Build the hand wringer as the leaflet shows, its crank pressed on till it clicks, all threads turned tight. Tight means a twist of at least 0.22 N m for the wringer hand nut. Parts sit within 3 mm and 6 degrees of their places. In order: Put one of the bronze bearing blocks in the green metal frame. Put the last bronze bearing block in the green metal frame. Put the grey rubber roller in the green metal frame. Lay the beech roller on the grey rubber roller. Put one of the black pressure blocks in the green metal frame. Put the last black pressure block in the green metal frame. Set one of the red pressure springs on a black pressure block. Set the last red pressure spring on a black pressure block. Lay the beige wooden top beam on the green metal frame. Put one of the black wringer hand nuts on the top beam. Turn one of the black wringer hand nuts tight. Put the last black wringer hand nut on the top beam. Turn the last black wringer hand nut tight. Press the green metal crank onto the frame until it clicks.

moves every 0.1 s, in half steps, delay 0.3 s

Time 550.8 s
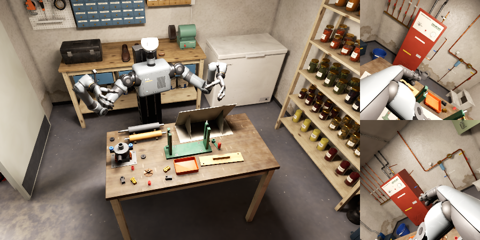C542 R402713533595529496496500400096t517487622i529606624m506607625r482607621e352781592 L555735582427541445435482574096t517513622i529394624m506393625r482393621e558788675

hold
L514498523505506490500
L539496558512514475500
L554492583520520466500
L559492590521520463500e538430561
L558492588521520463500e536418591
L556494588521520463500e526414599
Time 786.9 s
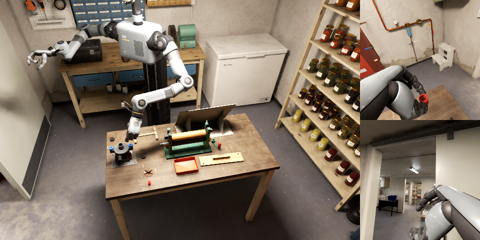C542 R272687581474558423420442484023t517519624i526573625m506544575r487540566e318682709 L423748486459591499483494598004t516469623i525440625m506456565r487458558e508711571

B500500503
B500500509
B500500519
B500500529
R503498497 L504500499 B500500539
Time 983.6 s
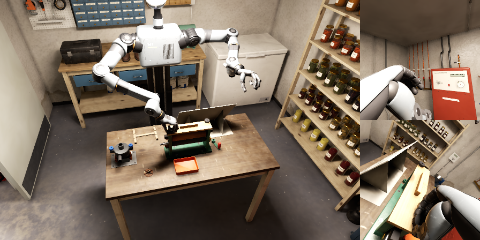C542 R484764518500600500600500503022t513525623i525560623m506566624r487540560e386678545 L596687524504557418428558537044t517484623i526423625m506423625r487460567e589669660

hold
R502500493500528500500t512543479r500501499
R502500493500552500500
R502498495499540498500
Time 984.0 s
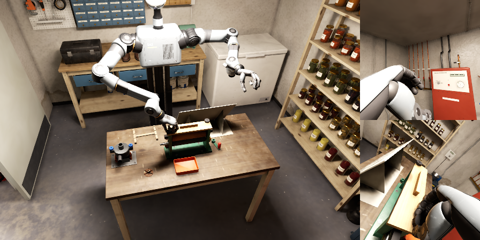C542 R484764518500600500600500501022t513525623i525560623m506566624r487541558e385678546 L596687523504557418428558537044t517484623i526423625m506423625r487460567e589669660

R502498495499518498500
hold
Rt514544479m500475487r500501499
R500498494498506501500 L501502497
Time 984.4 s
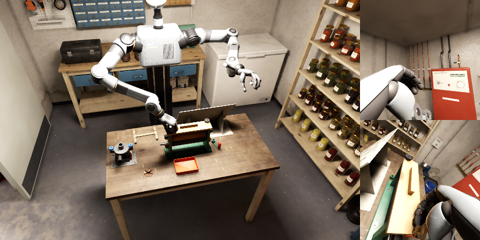C542 R485764518500600500597500478022t512525623i525560623m506566624r487542557e382682548 L596686524504557418428558537044t517484623i526423625m506423625r487460567e589669660

R500500494500528500500
R502498493500550500500
R500498494499540498500
R500498494499520498500
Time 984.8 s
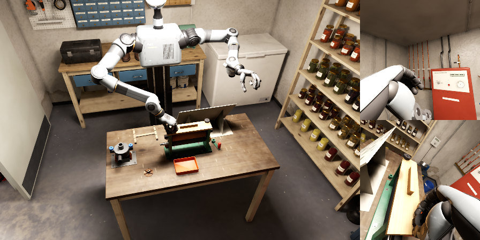C542 R485764518500600500597500474022t513525623i525560623m506566624r486543556e382683549 L596687523504557418428558537044t517484623i526423625m506423625r487460567e589669660

Rt516544479i499483493
hold
Rt513536487i499488495m500480491
R501500496t504513498i500496499m500493498
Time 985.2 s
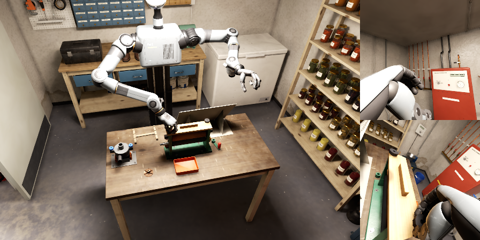C542 R485764518500600501589500454022t512524623i525559623m506566624r486543556e380690552 L596687523504557418428558537044t517484623i526423625m506423625r487460567e589669660

R501496497t499500500i500501500m500501500
R501480497t500499500
R501458497i500502500m500502500 L499500498
R500446500t500499499i500502499m500502499
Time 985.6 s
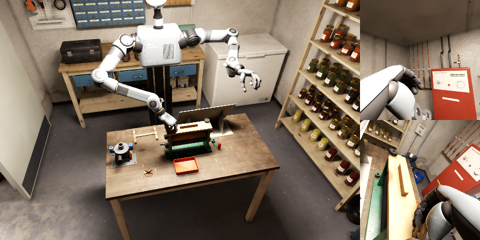C542 R485764518500600500589500454024t511523623i525559624m506566625r486543556e380690552 L596687523504557418428558537044t517484623i526423625m506423625r487460567e589669660

R499452504t501496500i501508501m500506500r500499503
R501470504t503492500i501514501m500510500r500498506
R500488500t504495500i501513501m500507500r500498507 L501500502
Rt504497500r500498506
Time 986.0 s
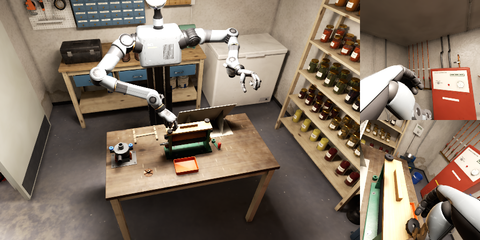C542 R485755518500600500588500453028t512521623i525562623m506569624r486543556e379687552 L596687523504557418428558537044t517484623i526423625m506423625r487460567e589669660

Rt502500500r500499505
R493496498499502498500 L498506501504500501500
R462474488494514489500i500501500 L488542502522502497500
R428452474489528481500 L475582502539506491500e506426468
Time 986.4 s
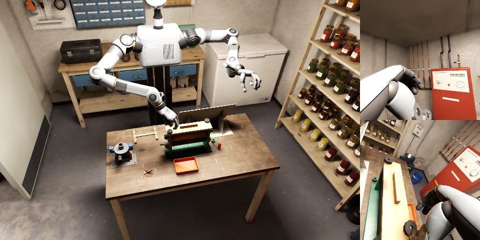C542 R486752518500600500588500453044t516516623i526576624m506577624r487540564e378685551 L596687523504557418428558537044t517484623i526423625m506423625r487460567e589669660

R406440467487534475500 L466602501549508487500e507416447
R401438465489536474500 L469602502551508489500e506472451
R403440464489536474500 L474602505549510489500
R408442467489536474500 L474614505549516489500
